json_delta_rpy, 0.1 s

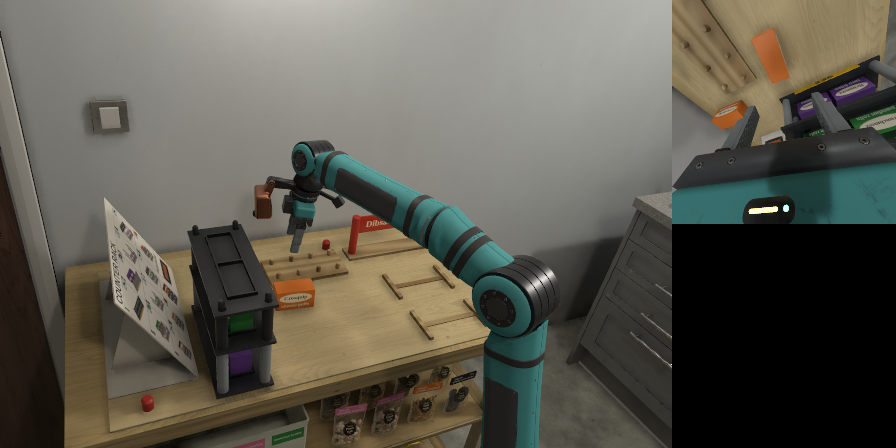R 673 350 232, 0 16 -99, -99 10 2, 74. Camera -411 613 985, 80 -28 -53, -26 -96 10

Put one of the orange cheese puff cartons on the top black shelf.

{"arm": {"position": {"x": 1.6, "y": -2.9, "z": -22.4}, "rotation": {"roll": 0.1, "pitch": -0.1, "yaw": 1.1}}}
